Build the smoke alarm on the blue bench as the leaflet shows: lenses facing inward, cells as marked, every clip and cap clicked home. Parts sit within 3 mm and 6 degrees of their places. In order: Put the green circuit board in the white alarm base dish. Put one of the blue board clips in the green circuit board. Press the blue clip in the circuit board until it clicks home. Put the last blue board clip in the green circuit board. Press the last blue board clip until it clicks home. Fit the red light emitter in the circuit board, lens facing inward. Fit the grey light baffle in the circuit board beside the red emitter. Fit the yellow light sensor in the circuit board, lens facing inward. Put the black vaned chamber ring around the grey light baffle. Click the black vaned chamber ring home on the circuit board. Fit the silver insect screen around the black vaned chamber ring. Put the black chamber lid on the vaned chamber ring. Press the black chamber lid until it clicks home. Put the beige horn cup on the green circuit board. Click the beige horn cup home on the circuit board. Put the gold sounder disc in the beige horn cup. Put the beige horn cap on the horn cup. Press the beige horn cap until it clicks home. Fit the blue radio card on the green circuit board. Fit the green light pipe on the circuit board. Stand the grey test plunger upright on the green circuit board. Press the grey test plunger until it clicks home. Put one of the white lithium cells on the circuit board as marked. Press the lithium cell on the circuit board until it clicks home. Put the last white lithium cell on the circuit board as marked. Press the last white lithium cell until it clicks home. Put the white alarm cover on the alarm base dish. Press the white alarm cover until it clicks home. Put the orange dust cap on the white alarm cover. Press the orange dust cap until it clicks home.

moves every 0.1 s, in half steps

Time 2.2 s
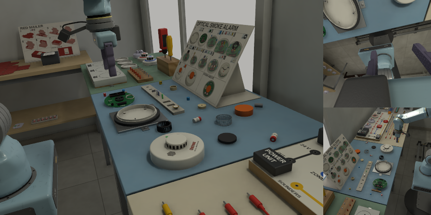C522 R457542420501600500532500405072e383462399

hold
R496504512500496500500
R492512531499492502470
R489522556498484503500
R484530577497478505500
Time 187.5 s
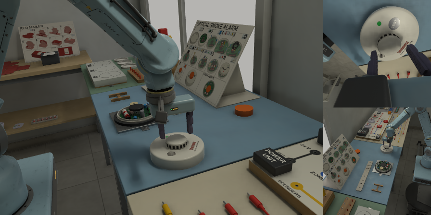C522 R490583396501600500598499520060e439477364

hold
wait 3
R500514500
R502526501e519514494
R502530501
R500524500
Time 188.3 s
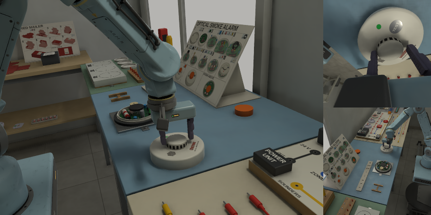C522 R491588396501600500598499520060e442480363

R500516500
hold
hold
R502500501500498500487
hold
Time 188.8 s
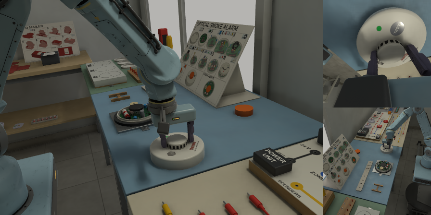C522 R491589396501600500598499521057e443481363

R500500500500500500500
hold
hold
R500500500500500500492
hold
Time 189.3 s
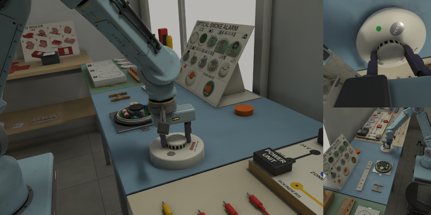C522 R491589396501600500598499521052e443481363

hold
R499478502500514500500
R498458506500530500500
R494446523500548500500
R490448542499562502500
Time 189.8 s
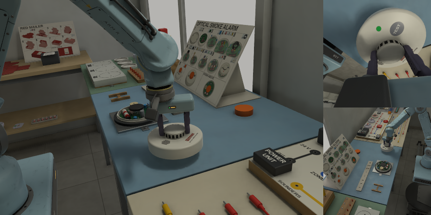C522 R490580400501600500600499494052e438477366

R484460560499570502500
R480476569500570500500
R481488575500570500500
R480494576500570500500
R480498576500570500500
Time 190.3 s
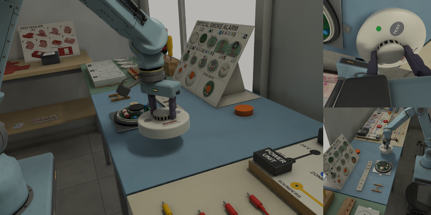C522 R485575419500600500575500434052e434474379

R478496575500572500500
R480496576500572500500
R481498575500570500500
R481498575500570500500
R479496574500570500500
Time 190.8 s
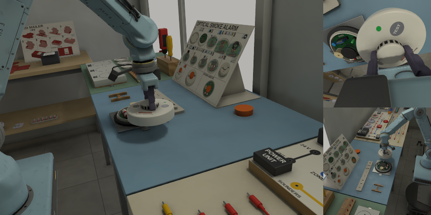C522 R479574439500600500518500402052e432475393

R479496574500570500500
R481498575500570500500e497510545
R481500575500570500500
R479500574501570498500
R482506566500562500500
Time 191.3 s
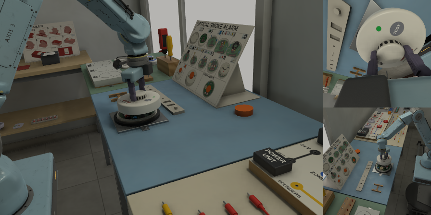C522 R474574460501600501455501411052e430477406

R486514554500554500500
R491520533500538500500
R494520515500522500500
R500514503500510500500
R500508500
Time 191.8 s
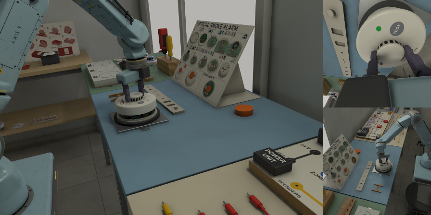C522 R472579466501600500434501425052e430480414

R500504500
hold
hold
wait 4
R498512499
R498522499
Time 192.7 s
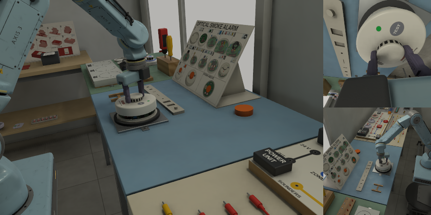C522 R472580466501600500434501425052e430481414

R500520500
R500512500
R500508500
R500508500
hold
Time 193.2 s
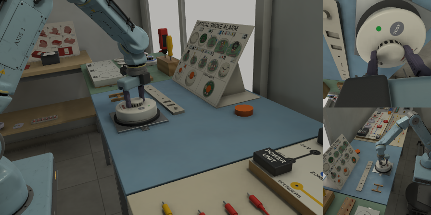C522 R472584466501600500434501425052e432482416

hold
hold
R500502500500500500510
R500502500500500500506
hold
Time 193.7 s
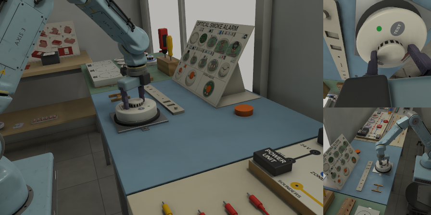C522 R472584466501600500434501425060e432482416

hold
hold
hold
R500490500
R502470501
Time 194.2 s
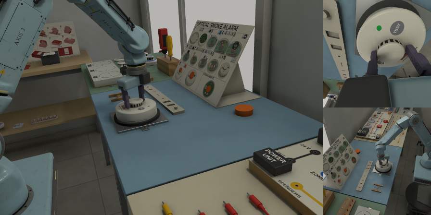C522 R472582466501600500434501425059e432482415

R498466499
R493480493
R484496481500502500500
R472500467
R471502469500502500500
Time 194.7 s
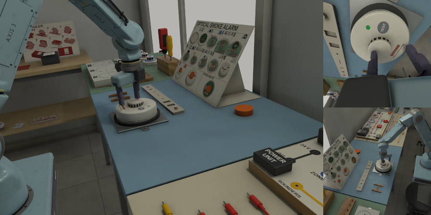C522 R468579461501600500433501426059e427478411

R484508484500502500500
R498514496
R500518500
R500522500
R500532500
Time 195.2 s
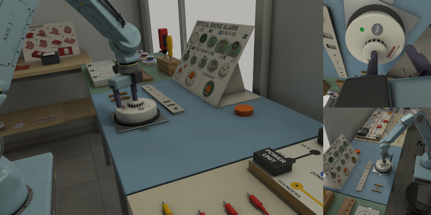C522 R467580460502600501433502426059e426477411

R500534500
R500534500
hold
hold
hold
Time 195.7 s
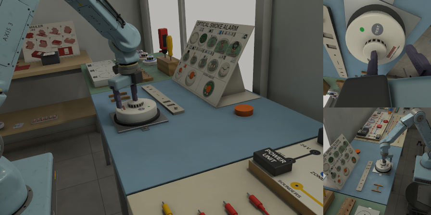C522 R467580460502600502433503426059e426477411

hold
hold
R500510500498498503500
R506488499498490503507
R540474496497466500500
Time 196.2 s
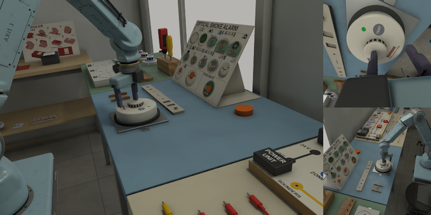C522 R467579460501600501435501424059e426477410

R575468492497442498500
R595486491498432496500e559524483
R602502492498428496500
R603512490499430494500
R605512491501428496500
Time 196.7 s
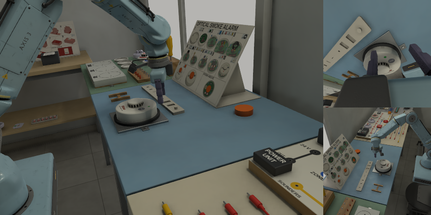C522 R494577457505600500497500400066e441484407

R603510490501428496500
R602512492502428494500
R601512493502428494500
R601512493502430494500
R603514493503430495500
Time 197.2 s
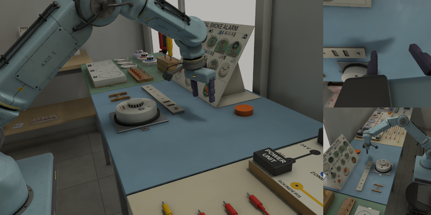C522 R522580455507600505560499420066e459498403

R601512493503430495500
R598512494505430496500
R590514495505436496500e557590496
R576518493505444496500e548588502
R562522495504454498500
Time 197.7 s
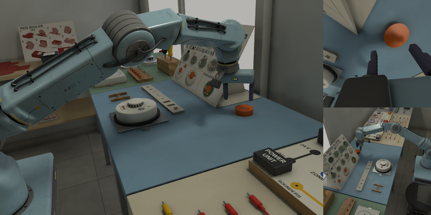C522 R546584452505599512594499466066e475521402

R539522501502466497500
R519526501502480497500
R506518499501490498500
R502510501
R500504503
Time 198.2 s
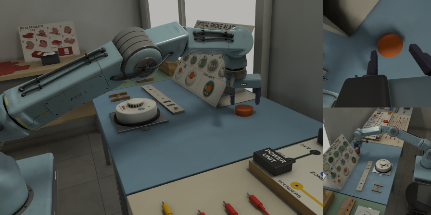C522 R549588453504599513598498480066e478530404

hold
hold
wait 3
R498514499
R498528499
R500534500500502503500
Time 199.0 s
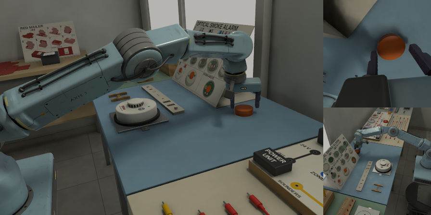C522 R549591453505599513598498480066e478531404

R500528500
R500520500500500500500
R501508498
hold
R503500500500500500489
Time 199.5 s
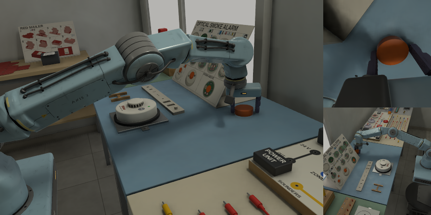C522 R550596453504599513598499479066e479533404

hold
hold
hold
hold
R500500500500500500495
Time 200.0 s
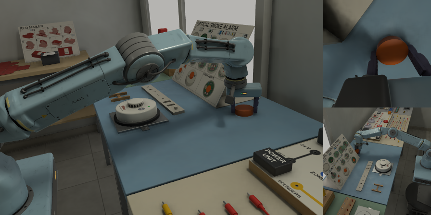C522 R550596453504599513598499479058e479534404

hold
hold
R497476500500502500500
R489450502500506500500
R462434505500510500500
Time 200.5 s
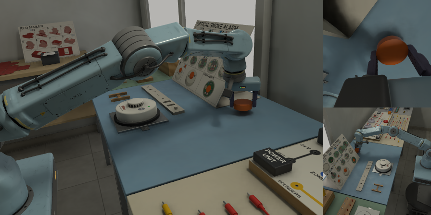C522 R549590453504599513597499477058e478530404

R435438508500514500500
R415452513500516500500
R403472515500516500500e455410470
R395484516499516502500e453418473
R391484515499516502500
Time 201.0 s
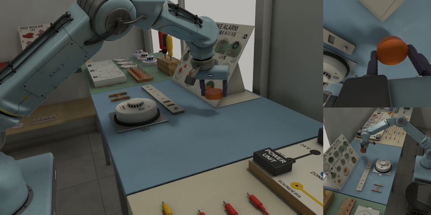C522 R523579457507599513592499462058e467505396

R390486517499516502500
R391486515502516501500
R390486517502516501500
R392484516500516500500
R391486518499516502500
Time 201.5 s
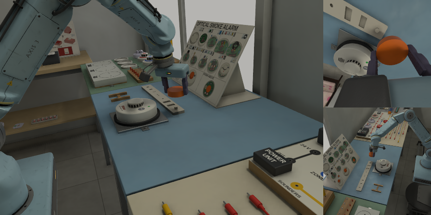C522 R493575461509599513585499448058e450487396

R392486516499516502500
R395488516500516500500
R394486515500516500500
R409494514500514500500
R431504510499512502500
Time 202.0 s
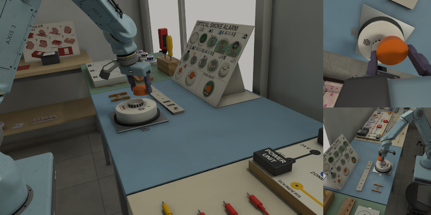C522 R467573465510599511577499436058e433476399

R455514507499508502500
R478518504500504500500
R493518503
R497510500
R500506500
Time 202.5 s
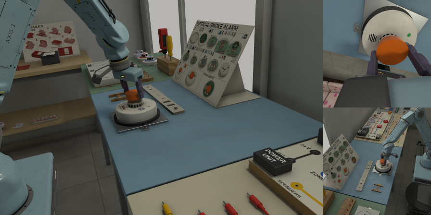C522 R462576466510599511575500434058e430476402

hold
hold
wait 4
R500508500
R500516500499498502500e516510502
R500516500
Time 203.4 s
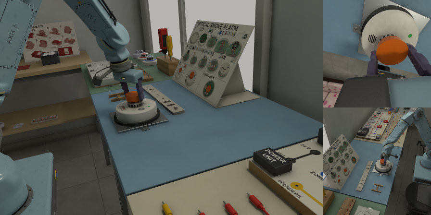C522 R462578466510599511575500434058e432477402

R501512498
R497512500
R497518500
R500524500
R500526500
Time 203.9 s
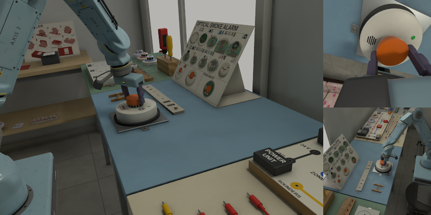C522 R462581466509599511576500435059e434478403

R500512500
hold
hold
R500500500500500503510
R500502500500500503505
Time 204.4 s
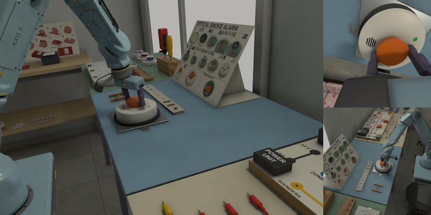C522 R462583466509599510576500434061e434479404

hold
hold
R500492500
R499474502
R500464500
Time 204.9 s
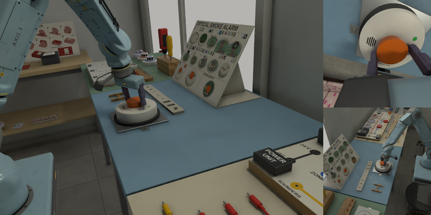C522 R462581466509599511576500434064e434478403

R506474495496500502500
R518492486493502507500
R531502473486502512500
R536506467485502514500
R524508480
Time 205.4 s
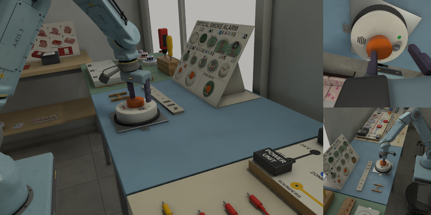C522 R468578461501600502575500433064e437480401

R506512495
R500516500498500499500
R500520500
R500528500
R500532500
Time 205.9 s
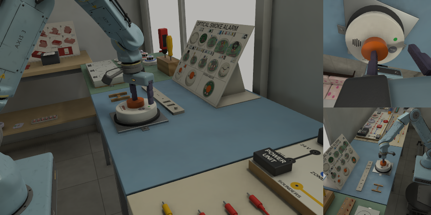C522 R469580460501600501574500433064e439480402

R500534500
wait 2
R500516500
R500494500
R498458499
R494420498500500500508
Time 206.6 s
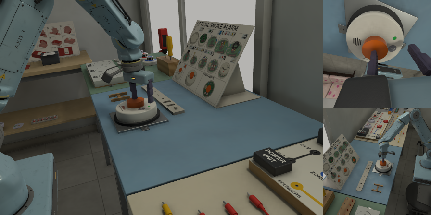C522 R469579460500600500574500433064e437479400

R486404495
R483408496
R480416493
R479430492
R485452494
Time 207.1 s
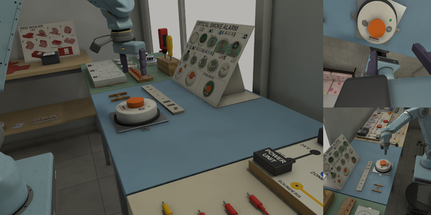C522 R464553458501600500574500433072e424471394

R490470497
R496486499
hold
hold
hold
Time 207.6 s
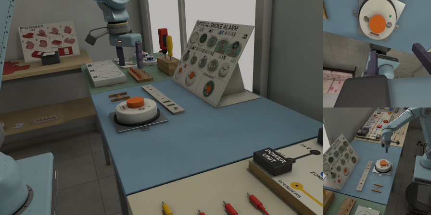C522 R463549458501600500574500433072e421470393

hold
hold
hold
hold
hold
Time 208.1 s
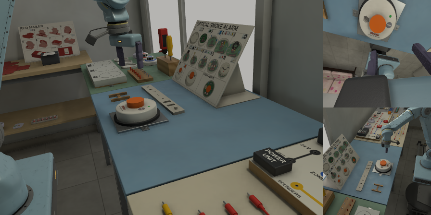C522 R463549458501600500574500433072e421470393

done
